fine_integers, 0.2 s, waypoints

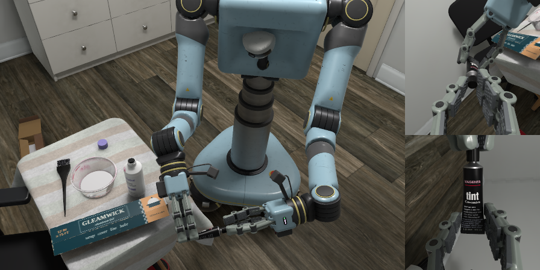R 739 -148 809, 81 35 -46, 47 7 88, 34. L 710 -58 823, 33 -93 -14, -80 -20 -57, 13. Camera 1141 -66 1553, -70 -9 -71, -14 99 1
73914,-14816,80882,13872,18593,12220,3437,70962,-5782,82321,12790,-16844,17489,1344

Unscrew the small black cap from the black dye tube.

73961,-14743,80937,13978,18579,12177,3205,70982,-5764,82215,15358,-12054,14367,856
